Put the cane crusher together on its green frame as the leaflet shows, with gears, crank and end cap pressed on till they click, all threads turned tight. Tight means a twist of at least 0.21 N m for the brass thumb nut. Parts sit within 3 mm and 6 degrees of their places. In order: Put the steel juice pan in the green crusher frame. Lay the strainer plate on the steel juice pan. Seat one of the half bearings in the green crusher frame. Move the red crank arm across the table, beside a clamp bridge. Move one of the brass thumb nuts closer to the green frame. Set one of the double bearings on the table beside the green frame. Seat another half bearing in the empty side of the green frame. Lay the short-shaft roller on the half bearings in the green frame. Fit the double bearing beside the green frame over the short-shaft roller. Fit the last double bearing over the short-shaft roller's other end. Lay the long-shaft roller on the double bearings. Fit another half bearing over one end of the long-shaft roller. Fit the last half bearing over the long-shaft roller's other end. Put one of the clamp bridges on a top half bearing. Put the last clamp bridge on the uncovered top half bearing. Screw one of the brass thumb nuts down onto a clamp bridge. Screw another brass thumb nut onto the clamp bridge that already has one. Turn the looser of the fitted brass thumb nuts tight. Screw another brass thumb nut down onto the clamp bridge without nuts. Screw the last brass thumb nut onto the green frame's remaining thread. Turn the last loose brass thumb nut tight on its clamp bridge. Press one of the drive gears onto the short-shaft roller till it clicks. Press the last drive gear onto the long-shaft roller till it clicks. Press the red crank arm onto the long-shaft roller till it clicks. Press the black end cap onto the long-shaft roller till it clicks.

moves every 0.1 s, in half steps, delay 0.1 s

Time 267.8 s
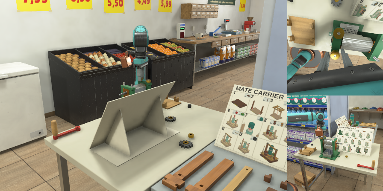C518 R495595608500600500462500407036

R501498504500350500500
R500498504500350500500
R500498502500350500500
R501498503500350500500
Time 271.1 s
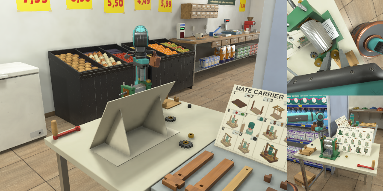C518 R495595608500600500462500593025

R501498502498652499500
R502498502498652500500
R502498502500654500500
R503498501500654500500
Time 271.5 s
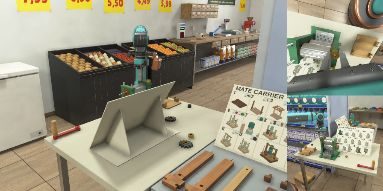C518 R495595608500600500541500591025

R504498502500652500500
R503498503500652500500
R503498502500652500500
R504498502498652499500
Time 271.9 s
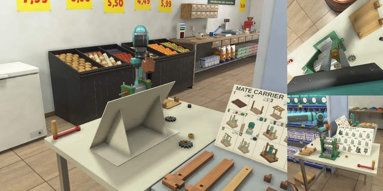C518 R494595608500600500594500533025

R503498503498652500500
R502498502500652500500
R502498502500652500500
R503498503500652500500
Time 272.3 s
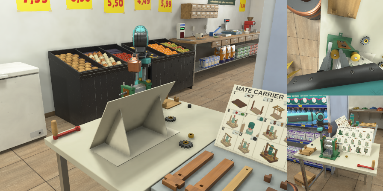C518 R494595608500600500589500455025

R504498502500652500500
R503498503500652500500
R503498502500652500500
R504498502500652500500
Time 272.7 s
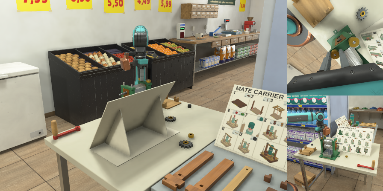C518 R494595608500600500529500404025

R504498503500652500500
R504498502500652500500
R502498502500652500500
R503498503500652500500
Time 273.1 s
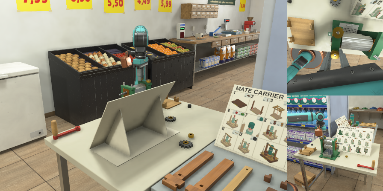C518 R494595608500600500451500413025

R504498502500634500500
R503498503500606500500
R503498502500570500500
R504498502500542500511
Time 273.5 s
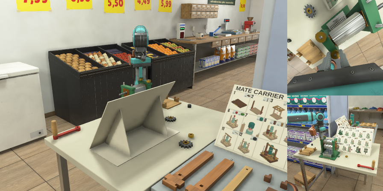C518 R494595608500600500407500464025

hold
hold
hold
hold
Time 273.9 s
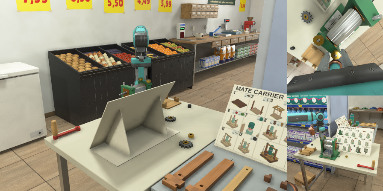C518 R495595608500600500403500476036

hold
hold
R500496502500456500500
R500496502500410500500
R499498502500372500500
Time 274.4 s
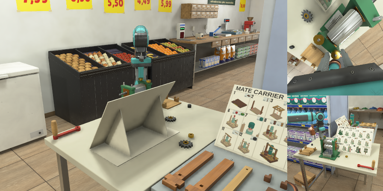C518 R495595608500600500405500468036

R501498503500356500500
R502498504500352500500
R501498504500350500500
R502498503498350501500
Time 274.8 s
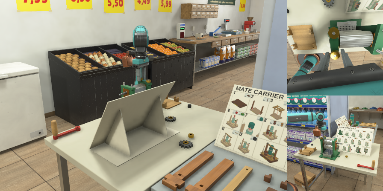C518 R495595608500600500453500412036

R501498502498350501500
R500496502498350500500
R500496502500350500500
R500496502500350500500
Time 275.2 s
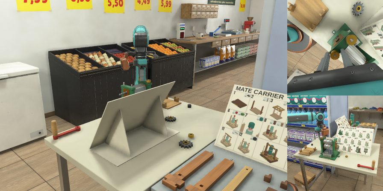C518 R495595608500600500532500405036

R501498503500350500500
R500498503500350500500
R501498504500350500500
R500498504500350500500
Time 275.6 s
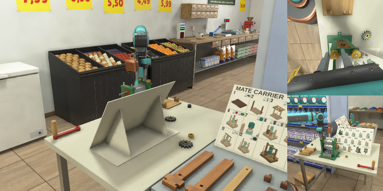C518 R495595608500600500590500457036

R501498504500350500500
R500496502500350500500
R500496502500350500500
R499496502500350500500
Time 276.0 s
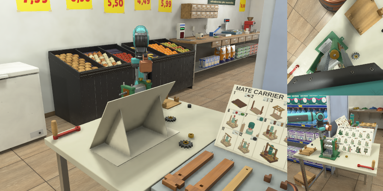C518 R495595608499600500593500536036

R501498503500350500500
R500498503500350500500
R500498503500350500500
R499498503502350499500
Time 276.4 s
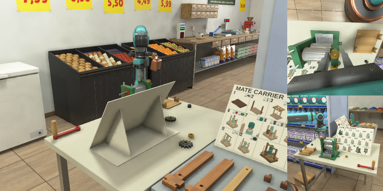C518 R495595608499600500538501592036

R501498502502348499500
R500498502502348500500
R502498502500350500500
R501496503500368500500
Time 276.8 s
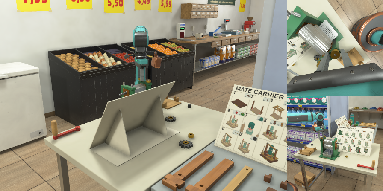C518 R495595608500600500459500591036

R501496503500398500500
R500496503500432500500
R500498503500462500464
R501498502500482500500
